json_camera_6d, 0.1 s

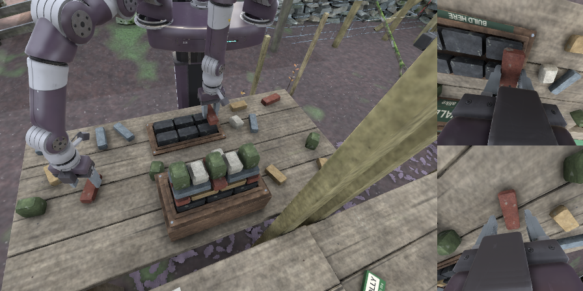R -427 118 692, -8 60 79, -100 -2 -9, 61. L -35 -134 892, -8 60 80, 93 -24 28, 39. Base. Camera 1513, 8 -61 -79
{"right": {"position": [-0.427, 0.118, 0.692], "rotation": [0.035, 0.797, -0.603, -0.996, -0.022, -0.087], "gripper": 0.061}, "left": {"position": [-0.035, -0.134, 0.892], "rotation": [-0.362, -0.762, 0.537, 0.928, -0.245, 0.279], "gripper": 0.039}, "base": [0.000, 0.000, 0.000]}

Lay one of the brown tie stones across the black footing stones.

{"right": {"position": [-0.427, 0.118, 0.692], "rotation": [0.035, 0.797, -0.603, -0.996, -0.022, -0.087], "gripper": 0.061}, "left": {"position": [-0.034, -0.133, 0.894], "rotation": [-0.354, -0.764, 0.539, 0.932, -0.239, 0.274], "gripper": 0.029}, "base": [0.000, 0.000, 0.000]}
